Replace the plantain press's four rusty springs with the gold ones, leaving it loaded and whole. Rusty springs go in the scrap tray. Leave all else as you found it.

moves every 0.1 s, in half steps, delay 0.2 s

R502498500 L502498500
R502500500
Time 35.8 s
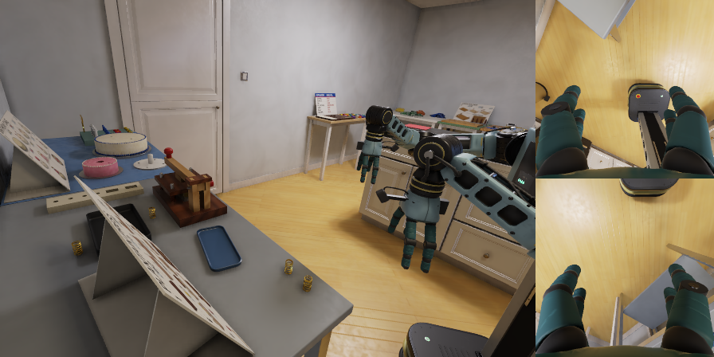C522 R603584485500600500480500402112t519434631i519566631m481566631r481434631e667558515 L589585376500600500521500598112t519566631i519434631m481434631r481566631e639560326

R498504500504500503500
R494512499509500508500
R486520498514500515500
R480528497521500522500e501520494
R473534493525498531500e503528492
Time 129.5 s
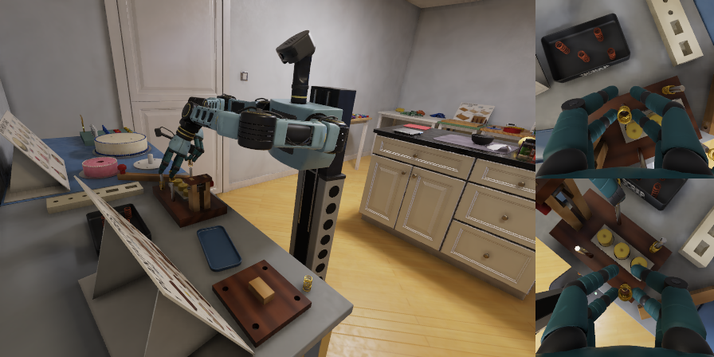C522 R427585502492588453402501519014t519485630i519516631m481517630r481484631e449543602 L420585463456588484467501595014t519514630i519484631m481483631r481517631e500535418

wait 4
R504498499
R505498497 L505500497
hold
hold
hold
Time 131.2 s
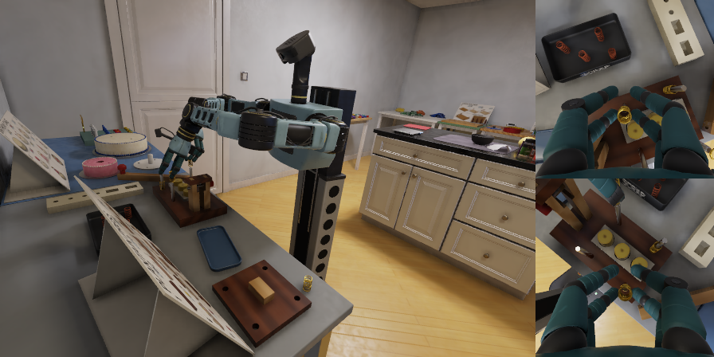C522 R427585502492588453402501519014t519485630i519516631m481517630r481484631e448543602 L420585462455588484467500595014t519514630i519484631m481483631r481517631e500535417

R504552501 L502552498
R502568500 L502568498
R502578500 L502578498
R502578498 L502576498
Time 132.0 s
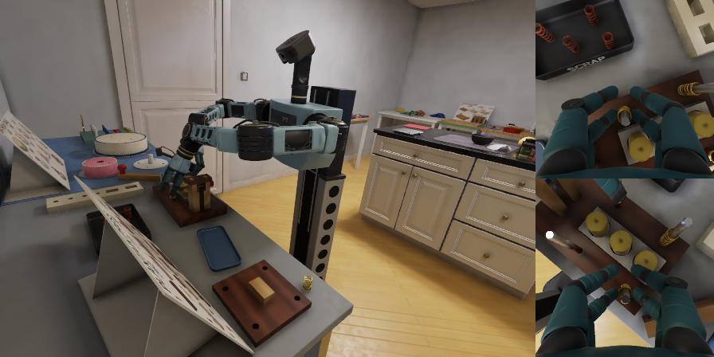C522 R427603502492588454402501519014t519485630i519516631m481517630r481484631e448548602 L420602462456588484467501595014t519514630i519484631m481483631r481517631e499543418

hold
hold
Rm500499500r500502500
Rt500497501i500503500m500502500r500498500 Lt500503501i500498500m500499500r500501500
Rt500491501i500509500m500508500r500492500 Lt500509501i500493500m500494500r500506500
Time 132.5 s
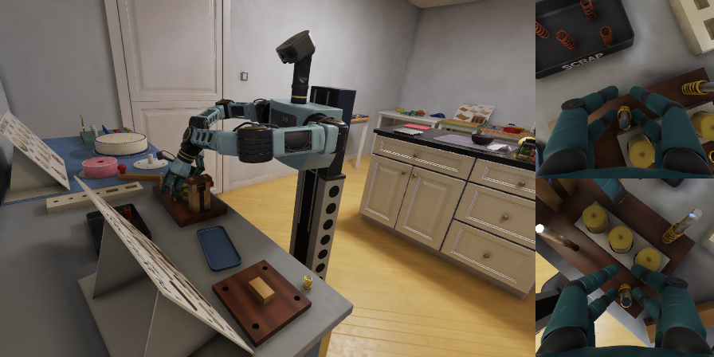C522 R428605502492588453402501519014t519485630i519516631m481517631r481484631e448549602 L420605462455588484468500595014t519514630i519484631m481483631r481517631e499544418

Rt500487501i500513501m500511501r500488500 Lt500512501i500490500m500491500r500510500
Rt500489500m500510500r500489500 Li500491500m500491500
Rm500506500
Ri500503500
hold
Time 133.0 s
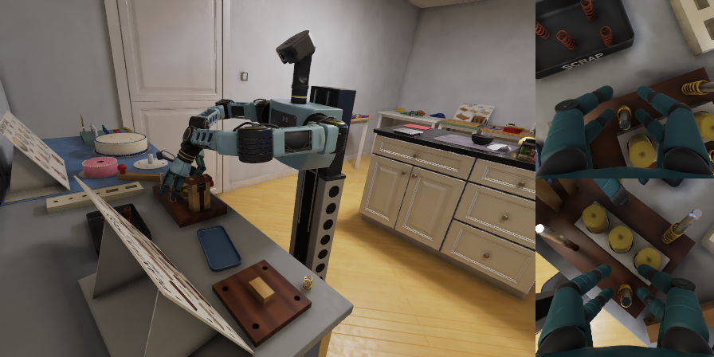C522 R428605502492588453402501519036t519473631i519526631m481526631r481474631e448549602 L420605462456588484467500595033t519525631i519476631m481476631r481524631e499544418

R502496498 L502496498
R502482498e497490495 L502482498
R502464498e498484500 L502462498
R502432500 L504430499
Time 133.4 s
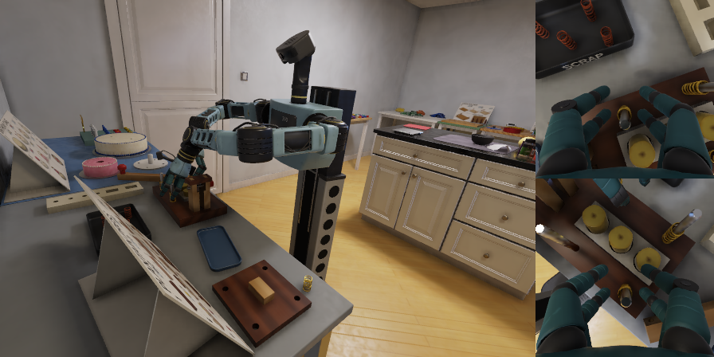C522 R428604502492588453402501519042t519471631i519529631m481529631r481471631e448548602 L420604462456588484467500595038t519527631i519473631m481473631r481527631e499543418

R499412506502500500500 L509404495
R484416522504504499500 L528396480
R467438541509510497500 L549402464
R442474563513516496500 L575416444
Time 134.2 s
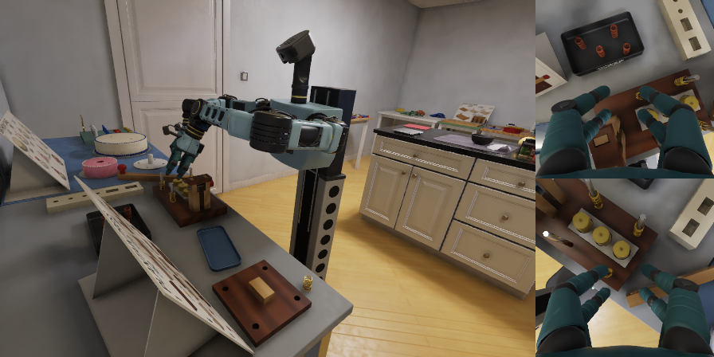C522 R418590513490591461404501528042t519471631i519529631m481529631r481471631e451543605 L432579453455588485468500595038t519527631i519473631m481473631r481527631e508533408

R416526597519522495500 L606444415
R429522581517520497500 L602452412
R449516560513516498500 L601462408
R470510535508510499500 L598474401e630510461
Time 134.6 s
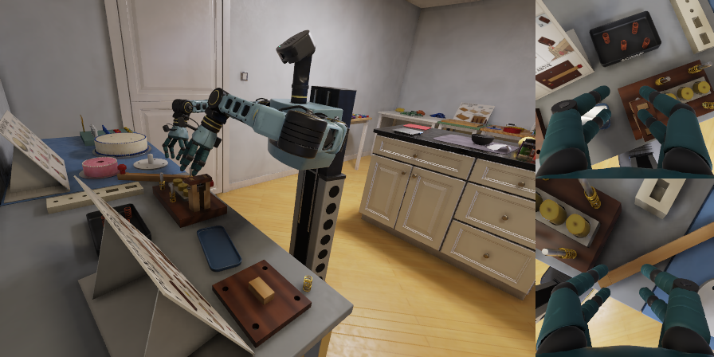C522 R403594529490595471408502539042t519471631i519529631m481529631r481471631e453544607 L449570439454588485468500595038t519527631i519473631m481473631r481527631e526530396

L595486395e637518471
L590496388e639526481
L589504385
L587508383
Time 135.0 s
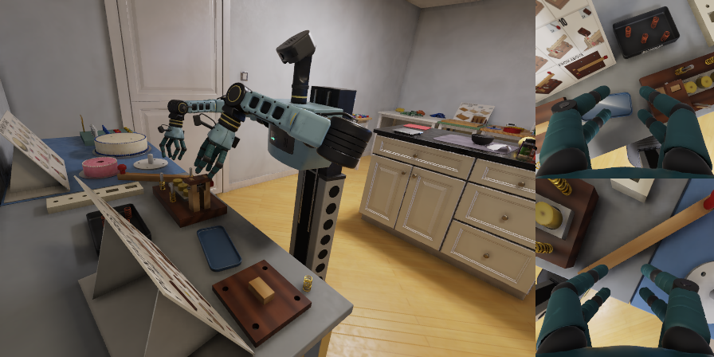C522 R398596535489596476410501544042t519471631i519529631m481529631r481471631e453544607 L464566423455588484468500595038t519527631i519473631m481473631r481527631e547532388

L587512385
L590518390
L595524399
L600534412
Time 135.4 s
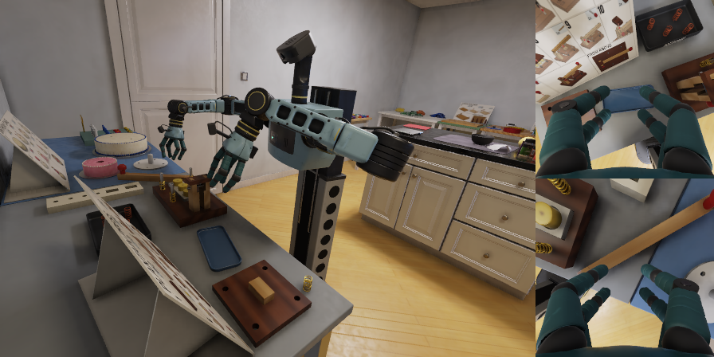C522 R398596535489596476410501544042t519471631i519529631m481529631r481471631e453544607 L478567405455588485468500595038t519527631i519473631m481473631r481527631e570538388

L606544425
L612554438e615536573
L615562447e610534582
L618566453e600536590
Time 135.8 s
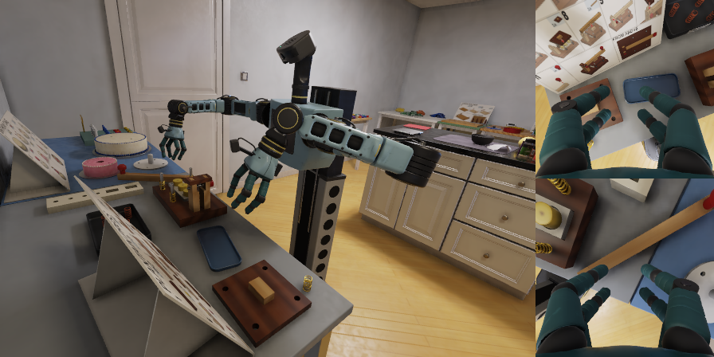C522 R398596535489596476410501544042t519471631i519529631m481529631r481471631e453544607 L496574389455588484468500595038t519527631i519473631m481473631r481527631e596544399

Re498494498 L617570455e587530594
L617568455e577526596
L617570457e563518594
L610572460e550514586
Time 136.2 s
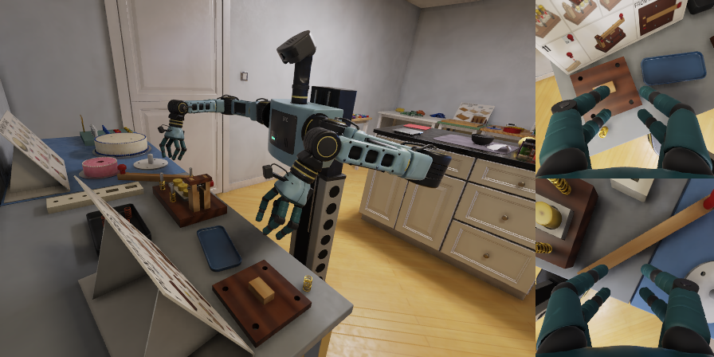C522 R398596535489597476410501544042t519471631i519529631m481529631r481471631e453544607 L513584382455588484468500595038t519527631i519473631m481473631r481527631e608549410

L597572464e536514571
L569568475
L541560485
L519540495
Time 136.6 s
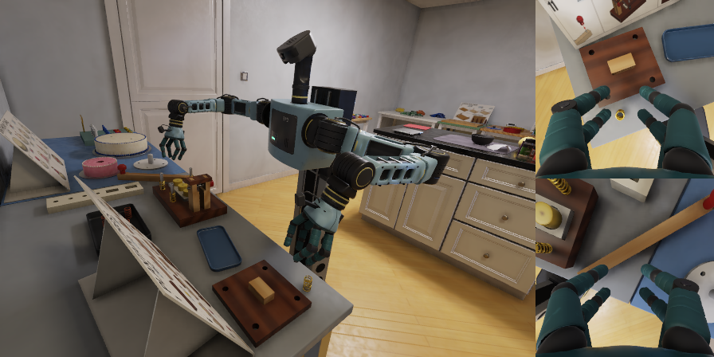C522 R398596535489596476410501544042t519471631i519529631m481529631r481471631e453544607 L530596375455588485468500595038t519527631i519473631m481473631r481527631e618552425

hold
L504506501
hold
hold
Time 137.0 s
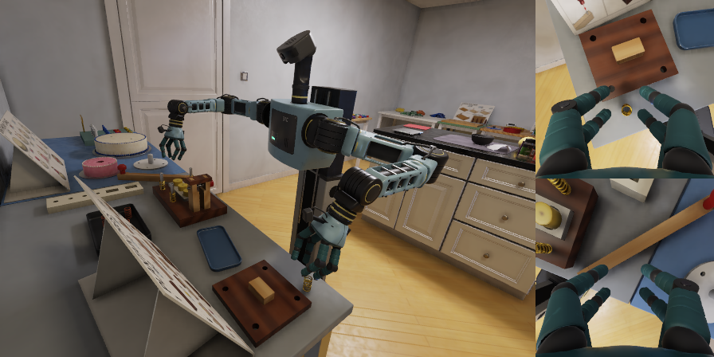C522 R398596535489597476410501544042t519471631i519529631m481529631r481471631e453544607 L534602374455588484468500595038t519527631i519473631m481473631r481527631e619553429

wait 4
R501498504 L500500502
hold
hold
L502498502
L502498502
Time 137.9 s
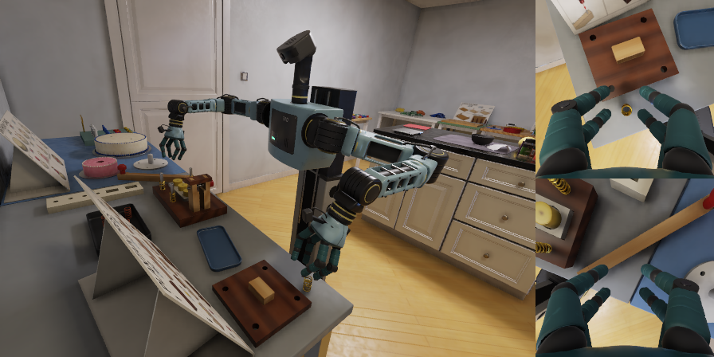C522 R398596535489597476410501544042t519471631i519529631m481529631r481471631e453544607 L533602374456588484467500595038t519527631i519473631m481473631r481527631e619552428

R500500500
hold
L502504502
L502514502
L502530502
L500548502502500500500
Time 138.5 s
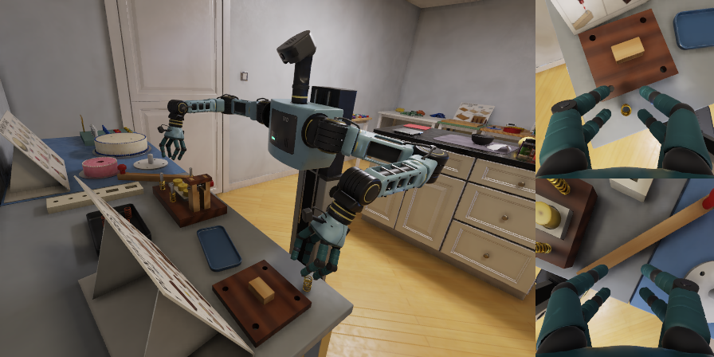C522 R397596535489597476410501544042t519471631i519529631m481529631r481471631e453544607 L533602374456588484467500595038t519527631i519473631m481473631r481527631e619552428

L499556504e499506496
L499550504e497508495
L501534504
hold
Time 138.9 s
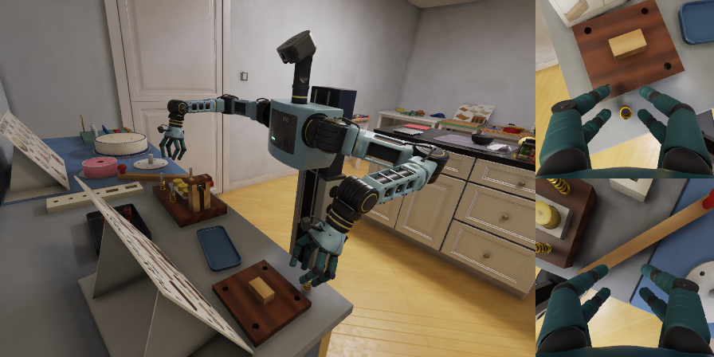C522 R397596535489597476410501544042t519471631i519529631m481529631r481471631e453544607 L533609374456588485467500595038t519527631i519473631m481473631r481527631e619552428

hold
hold
hold
Lt500489500i500511500m500511500r500489500
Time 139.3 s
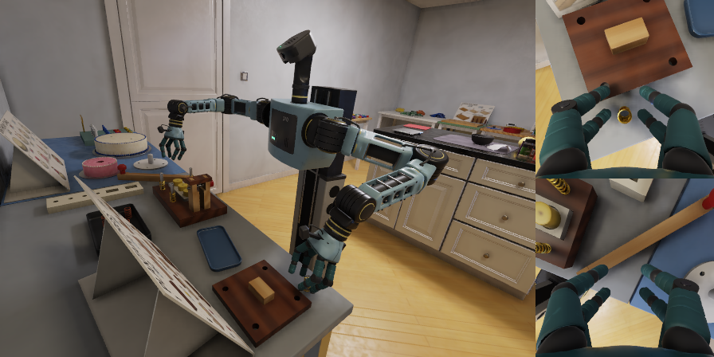C522 R397596535489597476410501544042t519471631i519529631m481529631r481471631e453543607 L533613375455588485468500595038t519527631i519473631m481473631r481527631e619553428

hold
Lt500498499i500505500m500505500r500495500
Lt500498499i500503499m500503499r500497499
Lt500497500i500503500m500503500r500497500
Lt500497500i500502500m500502500r500498500
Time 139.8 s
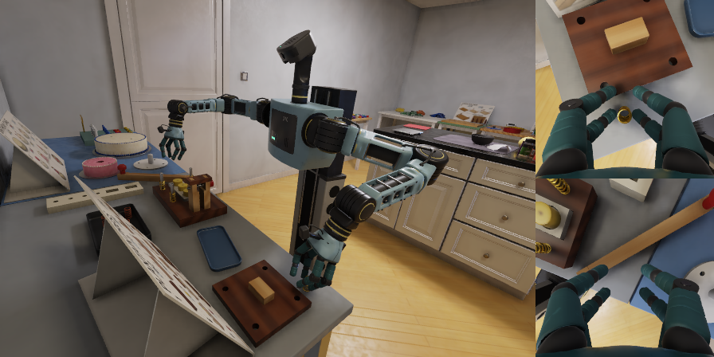C522 R397596535489597476410501544042t519471631i519529631m481529631r481471631e453543607 L533613375456588485467500595020t519518631i519482631m481481631r481518631e619553428

hold
Lt500499500i500502500m500502500r500498500
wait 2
L500494500
L502482500
L502464500m500502500r500499500
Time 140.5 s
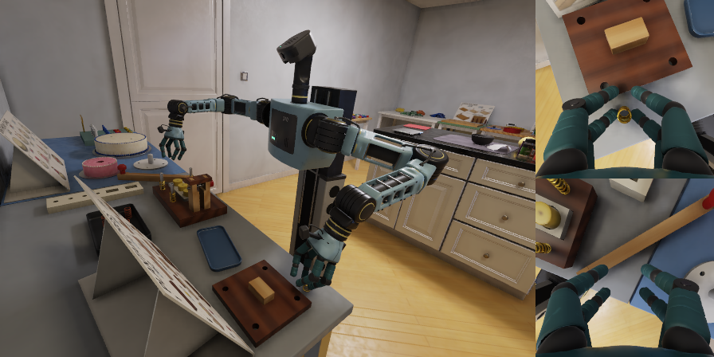C522 R397596535489597476410501544042t519471631i519529631m481529631r481471631e453543607 L533613375456588485468500595014t519515631i519485631m481483631r481516631e619553428

L502442500
L500434502r500498500e502496502
L500440502m500502500e502502502
L502458502
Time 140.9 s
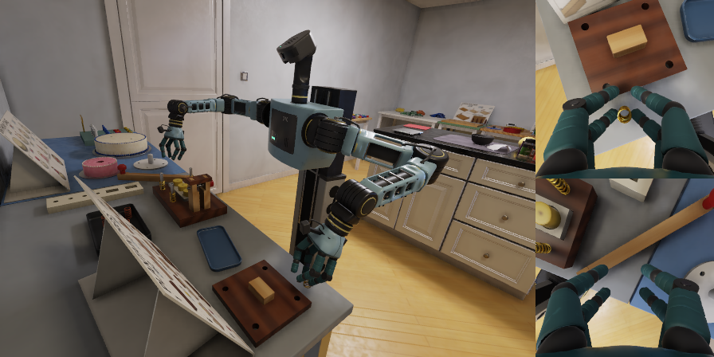C522 R397596535489597476410501544042t519471631i519529631m481529631r481471631e453543607 L533609375456588485467500595014t519515631i519485631m481483631r481517631e619552428

Lm500503499
Lm500503499r500497499
hold
Lm500503499
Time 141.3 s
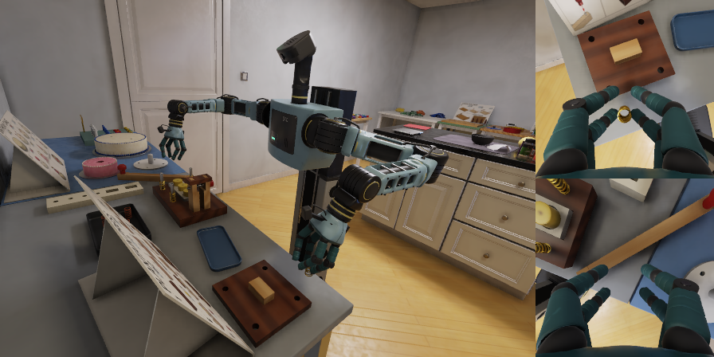C522 R397596535489597476410501544042t519471631i519529631m481529631r481471631e453544607 L533601375456588485467500595014t519515631i519485631m481483632r481516632e619553428

hold
L500496502m500504499
L487488506500502500500r500496498
L471476513
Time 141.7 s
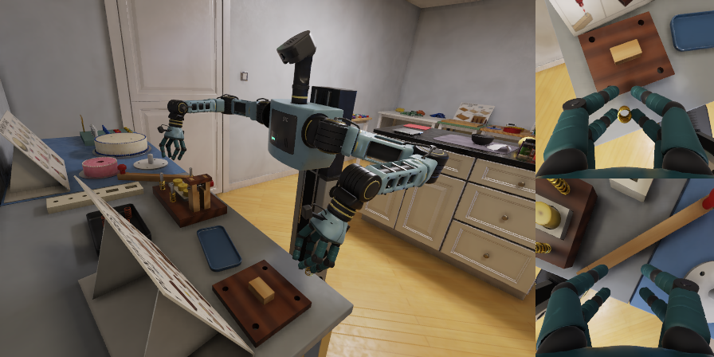C522 R397596535489597476410501544042t519471631i519529631m481529631r481471631e453544607 L533601375456588485468500595014t519515631i519485631m481484631r481516632e619553428

L445458525500506500500
L421440535500508500500r500496499
L406428541500508500500m500504499e454492423
L399422544500508500500
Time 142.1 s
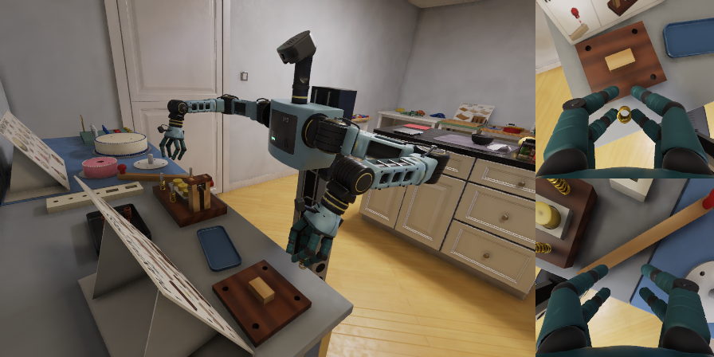C522 R397596535489597476410500544042t519471631i519529631m481529631r481471631e453544607 L527596377456588486469500595014t519515631i519485631m481484631r481516631e618552425

L397420545500508502500
L397420545500510502500m500505499
L396422549500510502500
L399424554500510502500
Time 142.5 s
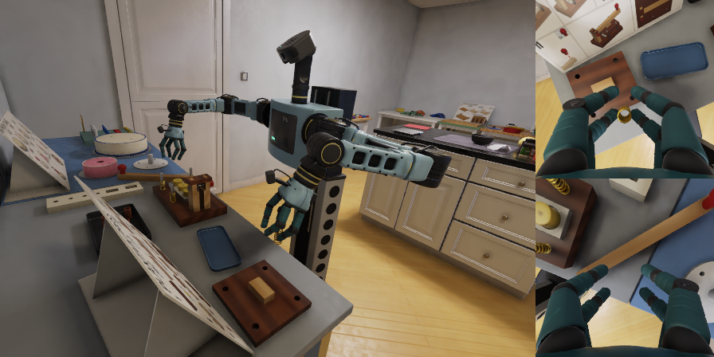C522 R397596535489597476410500544042t519471631i519529631m481529631r481471631e453544607 L511584384455589488473500596014t519515631i519485631m481484631r481516631e610550412

L404432563500508502500m500505498r500495498
L412440574500508502500
L420452590500508502500
L428464603500510500500r500495499
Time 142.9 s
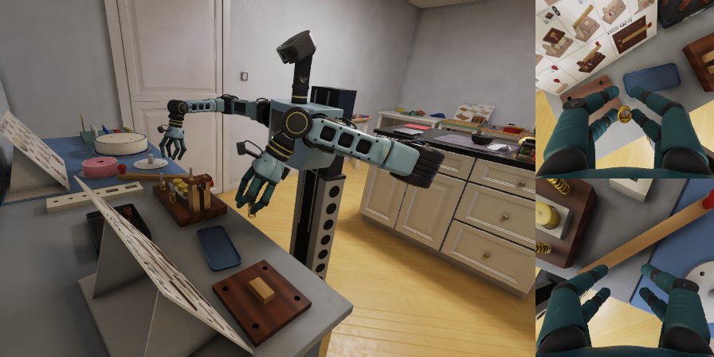C522 R397596535489597476410500544042t519471631i519529631m481529631r481471631e453544607 L494572393455589490478500598014t519515631i519485631m481484631r481516631e595545398

L434472614502510500500
L439478619502510500500r500494499
L440480624502510502500e392460479
L442482624500510502500
